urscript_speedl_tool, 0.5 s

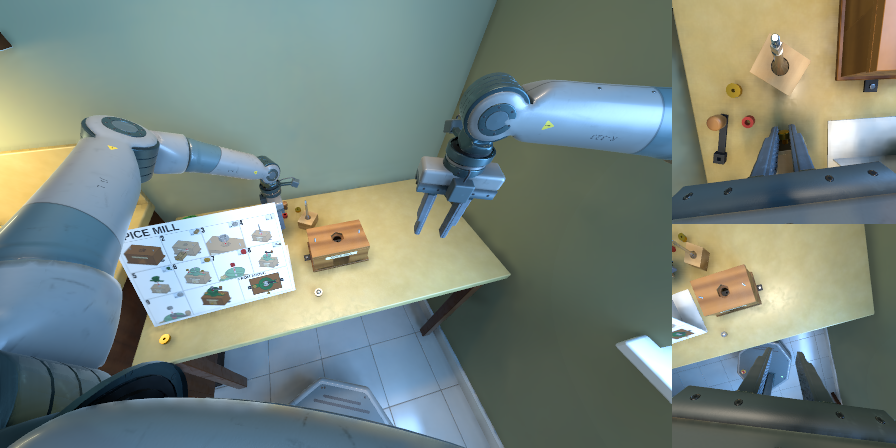R 212 385 322, 0 100 0, 98 0 -17, 44. L -220 674 590, 0 100 0, 35 0 -94, 19. Base. Camera 706, 0 75 66, 100 0 0

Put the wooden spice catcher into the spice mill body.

speedl(in_tool([0.000, 0.000, 0.000, 0.00, 0.00, 0.00]), a=5) # right
rq_move(167) # right
speedl(in_tool([0.098, 0.083, -0.164, 0.00, -0.01, 0.55]), a=5) # left
rq_move(255) # left
set_base([0.000, 0.000, 0.000])
